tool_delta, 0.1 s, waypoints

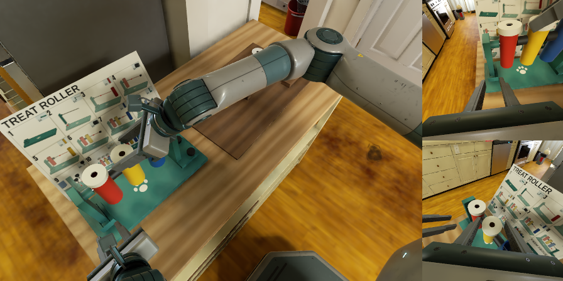R -219 531 304, -72 70 -2, -2 1 100, 70. L -245 635 133, -53 67 51, 69 0 72, 40. Base. Camera 1623, 0 84 54, 100 0 0

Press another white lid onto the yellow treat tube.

R500500499500501500500 L500500500499501501500 B500500500
